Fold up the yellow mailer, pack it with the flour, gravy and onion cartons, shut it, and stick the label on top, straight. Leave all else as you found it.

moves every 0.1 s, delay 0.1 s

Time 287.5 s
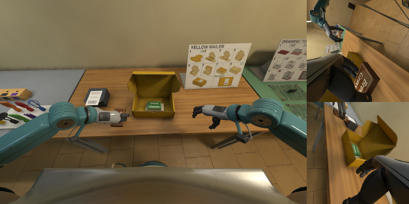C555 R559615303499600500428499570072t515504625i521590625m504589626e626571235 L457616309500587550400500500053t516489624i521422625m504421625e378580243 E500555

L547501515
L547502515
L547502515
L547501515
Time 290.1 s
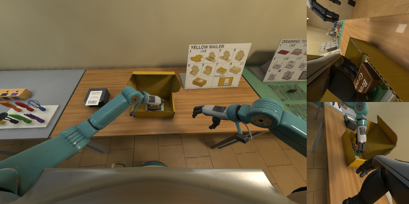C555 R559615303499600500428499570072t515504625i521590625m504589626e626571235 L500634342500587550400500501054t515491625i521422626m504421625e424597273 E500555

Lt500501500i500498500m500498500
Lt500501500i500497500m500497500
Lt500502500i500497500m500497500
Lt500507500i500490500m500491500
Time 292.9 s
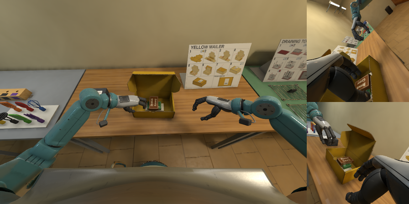C555 R554609311454588489452485586039t515519624i521572625m504575625e623576234 L478612319526595519411531468044t515483625i521425626m504425625e400598254 E500555

R496495511495509515500m500501500 L474494501488490488500t500499500i500499500m500499500e488497482
R497495512495509515500t500499500 L473495501488491488500m500499500
R497496514494508515500 L473495501488491488500
R497495518494508515500 L474495501488491488500
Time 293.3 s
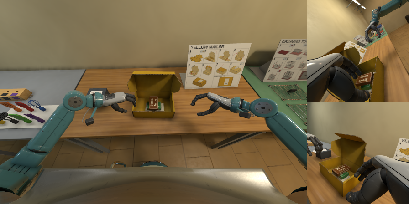C555 R551606316434575489466484593042t515518624i521575625m504575625e620582233 L467609319542591508423540450041t515482624i521425625m504425625e394596246 E500555

R498496524494508515500 L474495501488491487500
R499496530495509515500 L474495500488491487500
R500497535495509515500 L475496502488491488500
R501497539494508515500 L477496505487491488500
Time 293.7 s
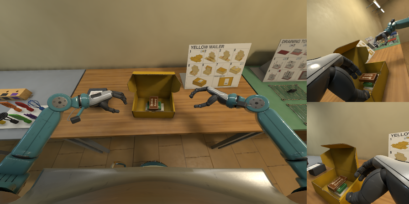C555 R550604327418557493481486597043t515518624i521575625m504575625e614588238 L456607318558582499439543433042t515482625i521425625m504425625e390594240 E500555

R501497542494508515500 L482496510487491487500
R501497542495509515500 L486497515488491487500
R500497541495509515500 L491497522488491488500
R498497541494509514500 L496497526488491488500
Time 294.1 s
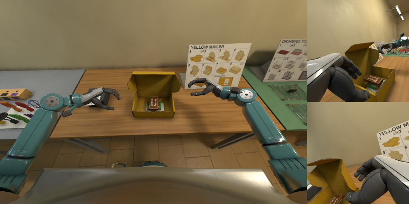C555 R550602345407537499495492600043t515518624i521575625m504576625e605594249 L450605323572569494457539419042t515482625i521425625m504425625e390594238 E500555

R489498539495508512500 L499498530488491488500
R480498534497506509500 L500498531488490488500
R483499521498503505500 L500498531488490487500
L500498531488490487500
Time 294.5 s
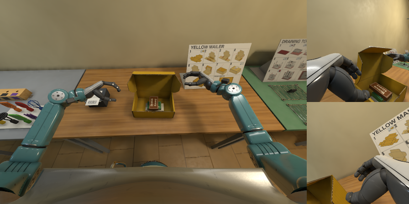C555 R544600361402521505505499600043t515518624i521576625m504576625e595596261 L450603336585553493475529408042t515482625i521425625m504425625e395596246 E500555

L501497530488491488500
L501498530488491488500
L500498531488490488500
L503498531488490488500
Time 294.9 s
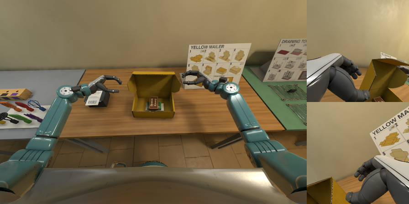C555 R543600361402521506506499600043t515518624i521576625m504576625e594596263 L450601349594535497491515401042t515482625i521425625m504425625e400597255 E500555

L513498531490491490500
L521499528492493492500
L517499518496496495500
hold
